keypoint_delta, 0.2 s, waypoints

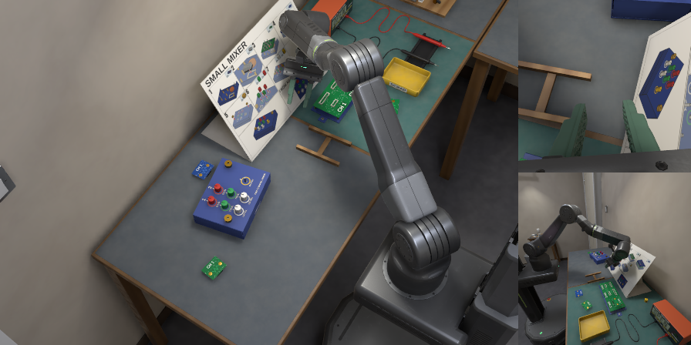R 23 1539 1209, -22 78 -59, -96 -8 26, 36. Base. Camera 1652, -5 85 53, 100 6 0

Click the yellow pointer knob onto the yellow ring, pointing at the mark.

R546504540445493502461492535 B500500500
